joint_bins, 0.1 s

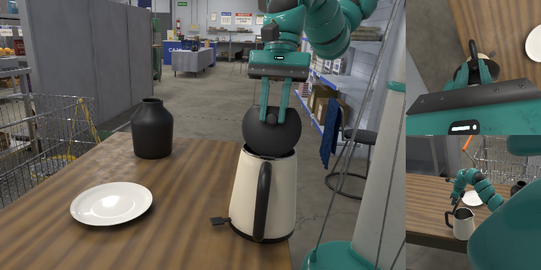R joints 21 18 -30 16 -28 -36 -27, 750 20 283, 26 21 -94, 65 -76 1, 24. Torso joints 771. Camera 1170 388 431, -54 -77 -33, -82 57 3

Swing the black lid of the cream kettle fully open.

128 130 129 126 134 129 132 51 128
